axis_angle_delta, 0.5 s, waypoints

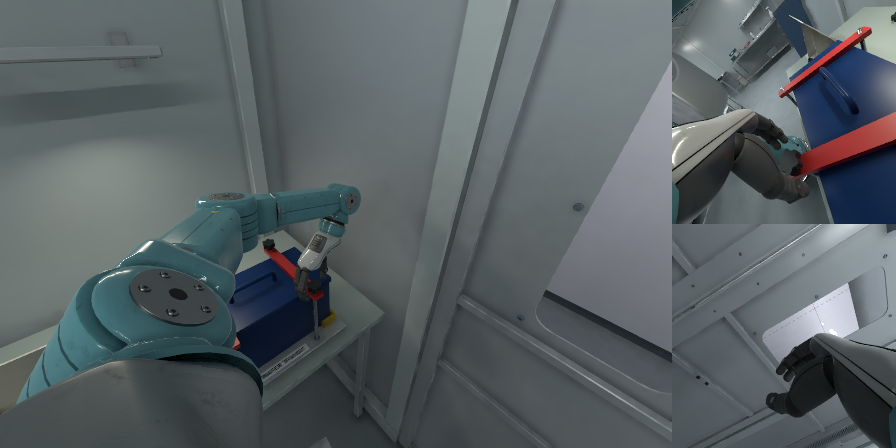R 432 -444 1026, 43 -31 -85, 89 -2 46, 30, tips 15 24 124, 21 69 125, 4 69 125. L 328 540 948, 0 0 -100, 91 41 0, 63, tips 15 -8 125, 21 -86 126, 4 -86 125. Base. Head 57 33. Camera 93 75 1460, 46 70 -54, 84 -54 0

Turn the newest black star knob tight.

right thumb: 0.0 0.0 0.0; middle: 0.0 -0.1 0.0
left position: -0.1 0.0 4.4; gripper: 6.4; thumb: 0.0 0.0 0.0; index: 0.0 0.0 0.0; middle: 0.0 0.0 0.0
base: 0.0 0.0 0.0
